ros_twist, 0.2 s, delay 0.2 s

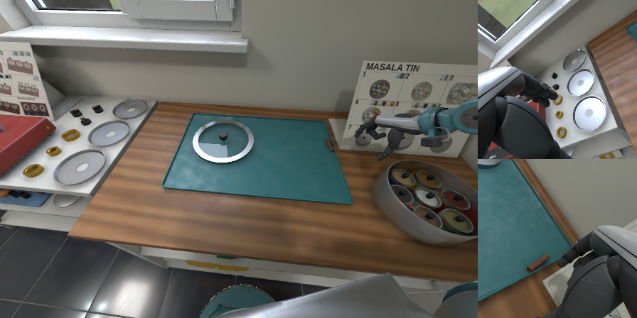R 451 -478 115, 5 4 -100, 99 15 6, 54, tips 17 0 124, 15 94 125, 6 43 74. L 387 415 398, 0 0 -100, -100 0 0, 96, tips 15 12 123, 21 -106 124, 4 -106 125. Base. Head -11 50. Camera 169 -15 494, 62 -13 -77, -20 -98 0

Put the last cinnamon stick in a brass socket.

right_twist: {linear: {x: 0.179, y: 0.053, z: -0.088}, angular: {x: -0.06, y: 0.03, z: -0.53}}
right_gripper: {position: 0.055}
right_thumb: {thumb_x: 0.000, thumb_y: 0.000, thumb_z: 0.000}
right_index: {index_x: 0.000, index_y: 0.000, index_z: 0.000}
right_middle: {middle_x: 0.000, middle_y: 0.000, middle_z: 0.000}
left_twist: {linear: {x: 0.000, y: 0.000, z: 0.000}, angular: {x: 0.00, y: 0.00, z: 0.00}}
left_gripper: {position: 0.096}
left_thumb: {thumb_x: 0.000, thumb_y: 0.000, thumb_z: 0.000}
left_index: {index_x: 0.000, index_y: 0.000, index_z: 0.000}
left_middle: {middle_x: 0.000, middle_y: 0.000, middle_z: 0.000}
cmd_vel: {linear: {x: 0.000, y: 0.000}, angular: {z: 0.00}}
head: {pan: 0.00, tilt: 0.00}
